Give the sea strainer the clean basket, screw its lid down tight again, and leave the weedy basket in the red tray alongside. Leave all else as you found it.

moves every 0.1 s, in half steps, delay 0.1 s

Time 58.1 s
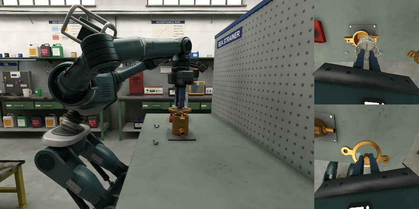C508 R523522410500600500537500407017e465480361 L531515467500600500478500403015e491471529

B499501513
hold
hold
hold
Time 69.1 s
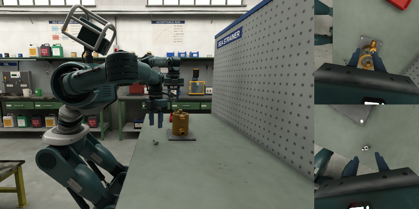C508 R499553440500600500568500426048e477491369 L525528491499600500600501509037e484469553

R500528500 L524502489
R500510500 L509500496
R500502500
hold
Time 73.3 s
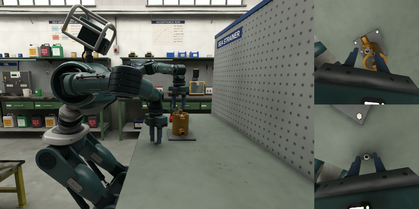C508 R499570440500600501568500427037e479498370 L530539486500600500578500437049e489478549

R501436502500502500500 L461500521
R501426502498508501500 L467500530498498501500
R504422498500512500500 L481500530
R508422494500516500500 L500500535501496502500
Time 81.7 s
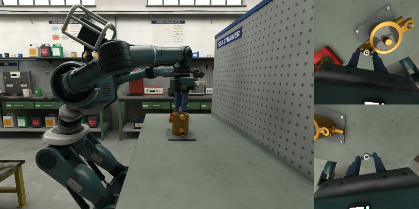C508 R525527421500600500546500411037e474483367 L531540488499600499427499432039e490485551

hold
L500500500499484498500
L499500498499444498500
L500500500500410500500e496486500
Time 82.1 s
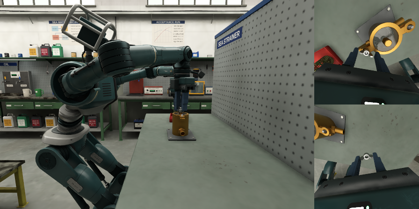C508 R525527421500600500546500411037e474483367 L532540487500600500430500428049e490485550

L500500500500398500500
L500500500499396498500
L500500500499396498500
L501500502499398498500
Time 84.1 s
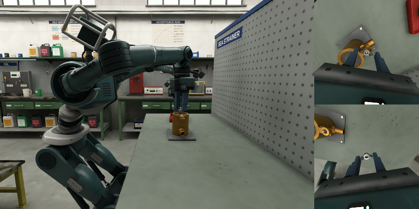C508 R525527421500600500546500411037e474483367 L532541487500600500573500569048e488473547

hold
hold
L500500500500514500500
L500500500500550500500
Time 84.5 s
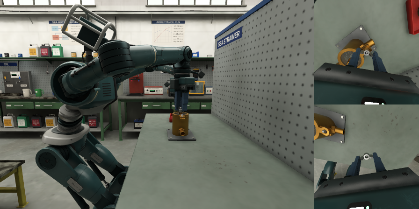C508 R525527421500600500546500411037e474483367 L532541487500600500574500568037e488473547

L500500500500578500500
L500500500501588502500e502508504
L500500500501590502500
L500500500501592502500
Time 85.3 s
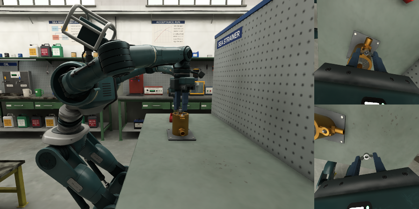C508 R525527421500600500546500411037e474483367 L532541487501600500598499517037e488476549

hold
L500500500500496500512
hold
hold
hold
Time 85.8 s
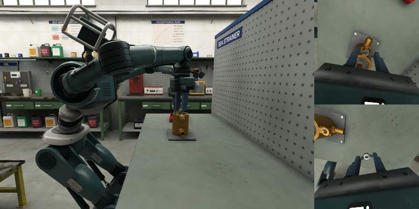C508 R525527421500600500546500411037e474483367 L532541487500600500598500519049e488476548

L500496500
L500486500
L501470502
L498452505
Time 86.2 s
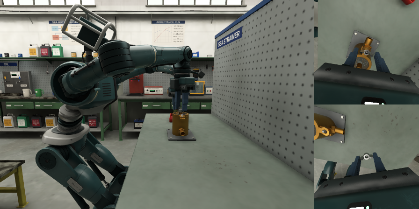C508 R525527421500600500546500411037e474483367 L532539487501600500598500519049e488475548

R502500504 L490442517
R502500514 L476448545e472468545
R504500529500498500500 L466462572e464472571
R508502549500494500500 L460474583e460484581
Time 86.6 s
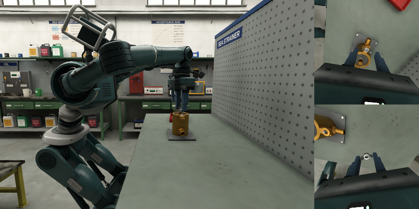C508 R525527422500600500546500411037e474483368 L529528492501600500598499519049e484470553

R512504567500492500500 L457480587e454492584
R515504583500488500500 L457482587e452498580
R517502593500484500500 L460482581e452502574
R517504593500484500500 L464486573e453504562
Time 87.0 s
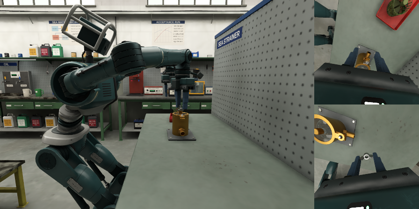C508 R528528436500600500552500414037e481482378 L520523511501600500598499519049e474467572

R517504582502486499500 L470488561499500503500e460506548
R513502564501492497500 L479490542
R508502547499496498500 L487494525
R505502526500498500500 L494498511
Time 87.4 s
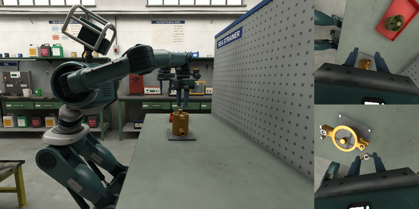C508 R531528454500600500560500420037e489481393 L514520525501600499598499519049e465469583

R503500512
hold
hold
hold
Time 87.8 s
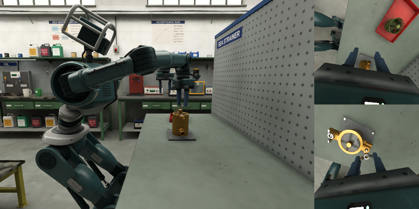C508 R532529458500600500561500421037e490481396 L513520526500600499598500519049e464469584

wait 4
R498510501
R498522501
R500532500
R502534499
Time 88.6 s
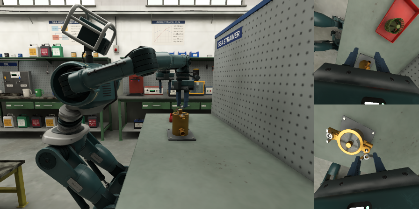C508 R531531458500600500561500421037e490482396 L513520526500600499598500519049e464469584

R500528500
R500520500
R500516500
R500514500500506500500
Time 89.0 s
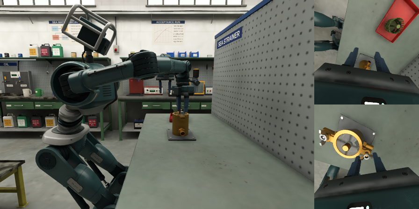C508 R532537458500600500561500421037e491485395 L513520526500600499598500519049e464469584

R500508500500544500500
R497504499499584498500
R497504499499602498500e498488501
R499504498497598499500
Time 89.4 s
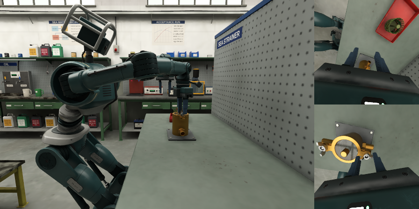C508 R532539458500600501532501405037e491486395 L513520526500600499598500519049e464469584

R499504498498560501500
R499504498498522501500
hold
hold
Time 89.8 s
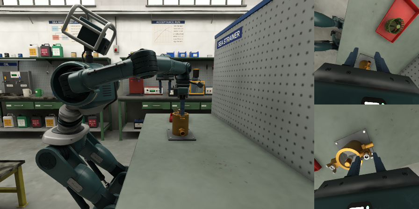C508 R532539458500600501486501401037e490484395 L513520526500600499598500519049e464469584

R500500500500500500500
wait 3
R500500500500500500512
hold
hold
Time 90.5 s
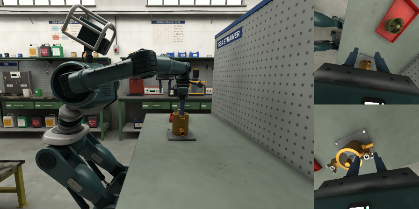C508 R532539458500600501486501401045e490484395 L513520526500600499598500519049e464469584

hold
R502500499
R515496495
R530492489498500501500
R523494472
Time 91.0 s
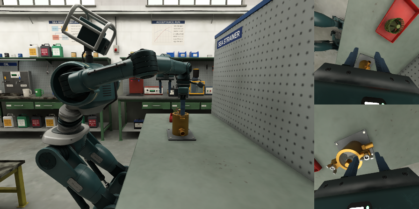C508 R533538458500600501486501401049e490484396 L513520526500600499598500519049e464469584

R507498456
R494500452499504498500
R486500463499508498500
R473500479500510500500
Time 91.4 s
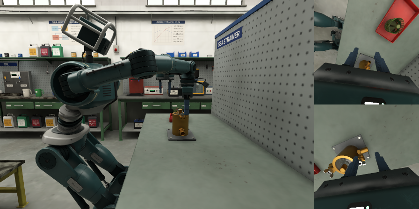C508 R535537450500600500485500401049e489484391 L513520526500600499598500519049e464469584

R459500492500510500500
R455500507500508500500
R456500519500508500500
R474500529500510500500
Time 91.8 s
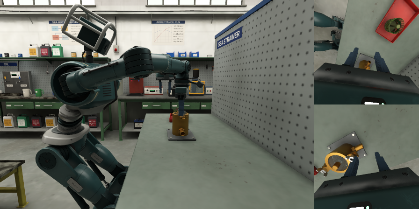C508 R528538448500600500478500403049e486484385 L513520526500600499598500519049e464469584

R494500536501510502500
R512500532501508502500
R524500524500508500500
R535500509500508500500
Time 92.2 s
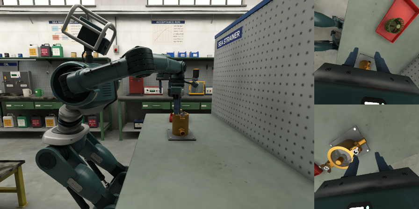C508 R526538454500600500471500404048e488483389 L513520526500600499598500519049e464469584

R541500493500508500500
R534500478502510499500e500496500
R519502470500510500500
R502500464499510498500
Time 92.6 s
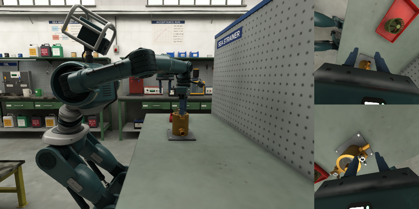C508 R533538453499600500464500407049e489483392 L513520526500600499598500519049e464469584

R485502467499510498500
R469502479500510500500
R459500496500510500500
R456498515500508500500
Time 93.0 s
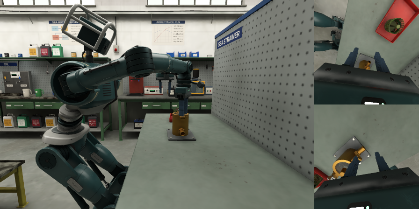C508 R530538447500600500457500410049e486483386 L513520526500600499598500519049e464469584

R459498527498508501500
R478500534500508500500
R499502538501508502500
R516502530501508502500
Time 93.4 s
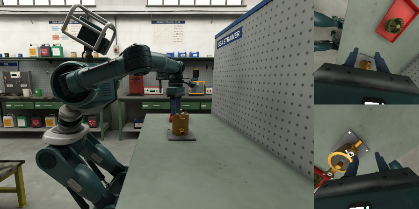C508 R523538452501600500451500413049e486482386 L513520526500600499598500519049e464469584

R527500521500510500500
R536500502500510500500
R538502483500508500500
R531502471500510500500
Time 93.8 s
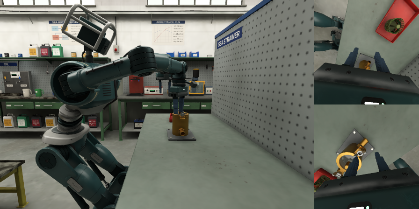C508 R528538456499600500445500417049e489482392 L513520526500600499598500519049e464469584

R517500464500510500500
R496500467499510498500
R479500472499510498500
R467500484500510500500
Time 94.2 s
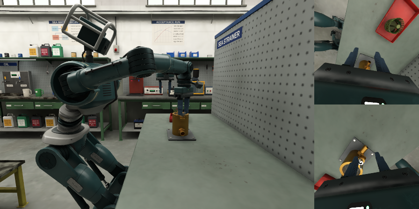C508 R532538450500600500439500421049e488483389 L513520526500600499598500519049e464469584

R461500502500508500500e489488485
R462500523500508500500
R465500535500508500500
R482500539500508500500
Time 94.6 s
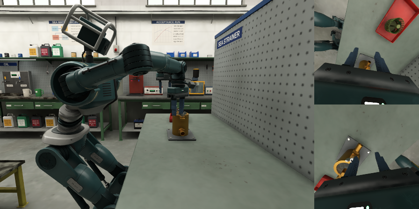C508 R524538450500600500433500426049e485481385 L513520526500600499598500519049e464469584

R504500538500510500500
R521500528501510502500
R530500517501508502500
R534500498500508500500
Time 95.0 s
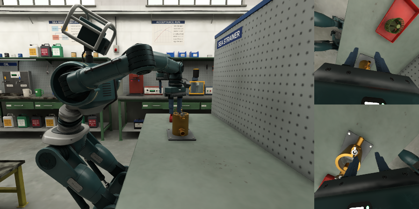C508 R524538457500600500428500431048e488481391 L513520526500600499598500519049e464469584

R534502478500508500500
R524502465500510500500
R511502460499510498500
R492500466499510498500
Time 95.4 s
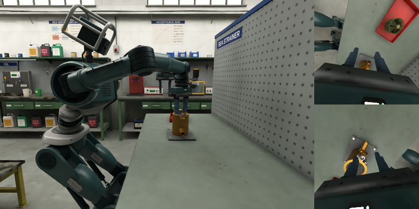C508 R530538454499600500424500436049e488482392 L513520526500600499598500519049e464469584

R475500474500510500500
R465500489500510500500
R463500510500508500500
R466500528498504501500
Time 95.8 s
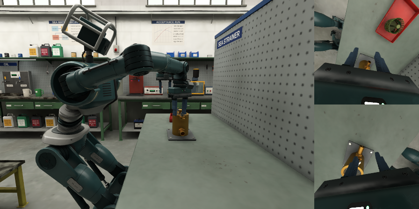C508 R526538449500600500419500442049e486482385 L513520526500600499598500519049e464469584

R475500537498502501500e508490523
R491500539e510492528
R510500533e511496530
R526502528
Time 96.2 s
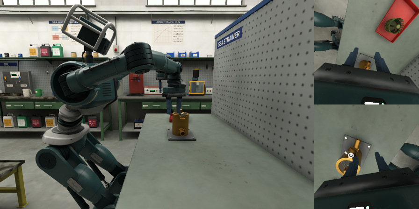C508 R521538456500600499417500444049e487480389 L513520526500600499598500519049e464469584

R537502523
R535502511502508499500
R526504495502520499500
R521506488500526500500
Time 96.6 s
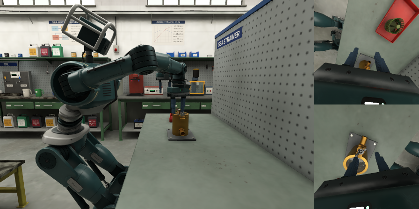C508 R527539460500600500416500446049e490481396 L513520526500600499598500519049e464469584

R520506487500526500500
R514504492499516498500
R505502496499506498500
R500500500
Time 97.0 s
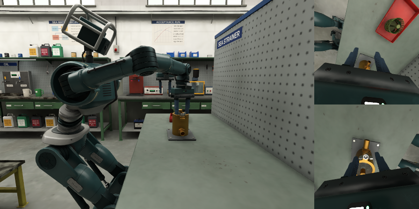C508 R532540458500600500408500461049e490482396 L513520526500600499598500519049e464469584

hold
R500500500500502500477
R500500500500524500500
R500500500500548500500
